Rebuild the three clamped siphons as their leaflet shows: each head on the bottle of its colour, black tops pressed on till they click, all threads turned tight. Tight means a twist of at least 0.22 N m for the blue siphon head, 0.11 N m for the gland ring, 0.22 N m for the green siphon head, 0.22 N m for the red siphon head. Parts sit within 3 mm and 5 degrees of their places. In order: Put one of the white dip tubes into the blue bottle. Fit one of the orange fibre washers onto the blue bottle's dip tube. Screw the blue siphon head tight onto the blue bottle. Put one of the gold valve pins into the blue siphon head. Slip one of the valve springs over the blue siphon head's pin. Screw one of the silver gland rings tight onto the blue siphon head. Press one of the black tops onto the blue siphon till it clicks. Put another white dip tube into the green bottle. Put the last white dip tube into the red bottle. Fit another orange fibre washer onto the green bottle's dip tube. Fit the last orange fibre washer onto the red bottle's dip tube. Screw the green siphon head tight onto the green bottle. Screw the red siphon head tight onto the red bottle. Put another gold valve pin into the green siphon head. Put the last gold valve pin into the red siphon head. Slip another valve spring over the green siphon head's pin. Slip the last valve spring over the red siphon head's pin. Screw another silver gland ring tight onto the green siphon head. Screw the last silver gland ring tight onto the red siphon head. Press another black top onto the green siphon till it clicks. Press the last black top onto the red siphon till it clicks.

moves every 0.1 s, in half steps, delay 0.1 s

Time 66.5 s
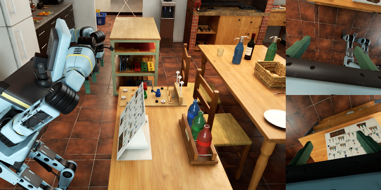C530 R436638506500600501506499600110e426612435 L429657604500600501495501400110e362616639

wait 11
R500494500e506504502 L500496500
R498482499e512504507 L500482500e502492505
R497468501e515496511 L498466499e503482508
R497454501501500498500e510484513 L498456499501500498500e502468505
R497444501e505474515 L500446500e499458502
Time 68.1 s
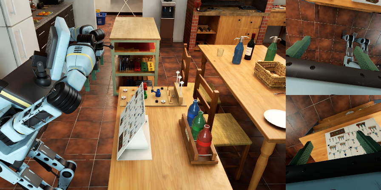C530 R436633506500600501506499600110e428612437 L429653604500600501495501400110e362614640

R498450499e502470512 L499448502e500458500
R500458500498500499500e498466506 L499458502e497460501
R500458500e494460504 L500458500e497458501
R497460501e491458501 L500458500498500499500e497458501
R498460499e492460499 L498460499e497458501
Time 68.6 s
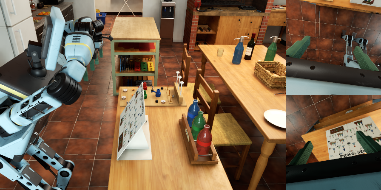C530 R435620506501600501506499600110e428603439 L429640604501600501495501400110e362602640

R500460500e492462499 L498462499e497456501
R502462501e491462501 L502462501e500452500
R504472500e493466497 L503470499e502454501
R506488500501500503500e496476494 L504486500501500503500e506466502
R504502500e502496496
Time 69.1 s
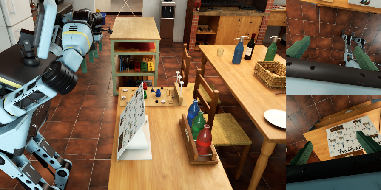C530 R435610506501600501506499600110e426592439 L429629604501600500495500400110e362590640

Re503504499 L502504501
R500498500 L500500500
hold
hold
R511502479500484500500e494492478
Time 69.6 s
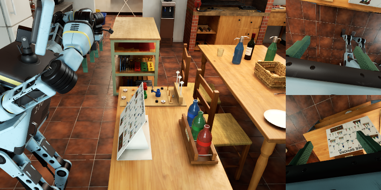C530 R436610506500600501506499600110e426591439 L429630604500600501495501400110e363588640

R524508453500466500500e487488452
R532514429500452500500e482488432
R533520414500442500500e478492422
R532524407500438500500e474498416
R527528407497436501500e470500421
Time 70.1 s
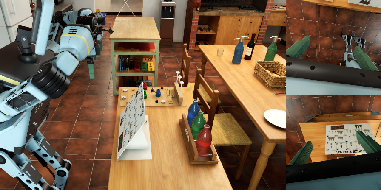C530 R443614489500600501467499594110e421590420 L429629604500600501495501400110e363588640

R525530409497434501500e463498422
R521532407500434500500e463506422
R515534407500436500500e466516425
R510536407500436500500e471528430
R508536408498436499500e470536431
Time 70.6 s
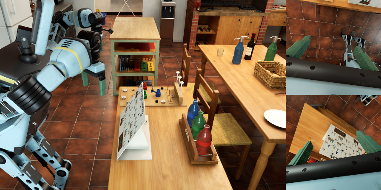C530 R449623464500600500418499558110e411593399 L429629604500600501495501400110e363588640

R503540408498434499500e461532432
R497540408499434502500e459534436
R492536408500436500500e459542438
R488536413500438500500e457546441
R483534420500442500500
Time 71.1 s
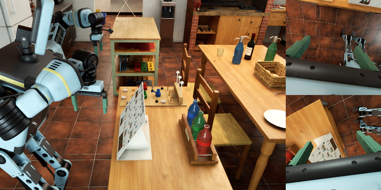C530 R448633441500600500400500506110e403602384 L429629604500600501495501400110e362588640

R486524440498456499500
R488516461498472499500
R494506482499486502500
R498502495
hold
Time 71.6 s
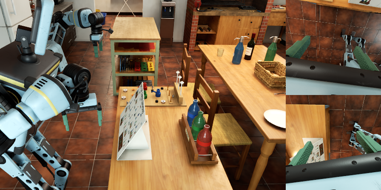C530 R445639427500600500404500471110e395610375 L429629604500600501495501400110e363588640

hold
R500498500 L498498499
R499482502499500497500e510514502 L497484501501500498500e497492503
R497462501500500496500e519520506 L496464500499500497500e492474503
R497450501e513502510 L496450500499500497500e487452499
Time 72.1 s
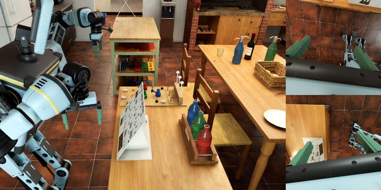C530 R445636427501600500404501471110e396611376 L429627604501600501495501400110e362587641

R498450499501500498500e502478512 L497450501e489442495
R498458499e493466512 L500458500e494442493
R502476501499500502500e488466513 L503474499e499446493
R506500500500500504500e496484509 L507496499501500503500e506470496
R506510500500500504500 L508506501
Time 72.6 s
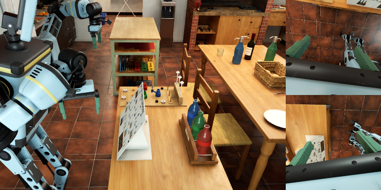C530 R444625427502600500404502471110e396606379 L428615604502600501495501400110e360573639

hold
R500492500 L500494500498500499500
hold
hold
B504503496
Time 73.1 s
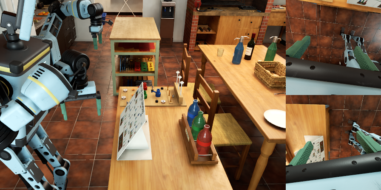C530 R445626427500600500404500471110e396606379 L429617604500600500495500400110e361572639

B514510488
B525518479
B535524472
B540528467
B542529465
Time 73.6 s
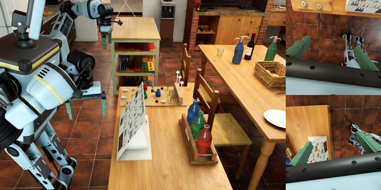C530 R453627428500600500402500480110e400606384 L452617606500600500486500401110e387572646

B539527468
B533523473
B524517480
B513509489
hold
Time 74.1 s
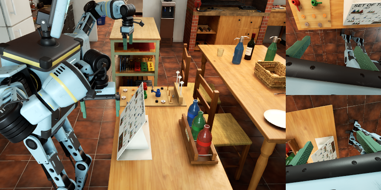C530 R463627429500600500401500488110e405606389 L477617606500600500478500403110e414572651

B499500499
B500500499
B502502498
B504503497
L504502501 B505504496
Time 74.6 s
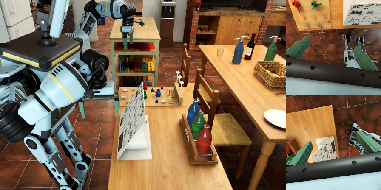C530 R462626428500600500401500489110e405606389 L477617605500600500477500403110e416572652

B505504496
B506504496
B506504495
B507505494
B507505494
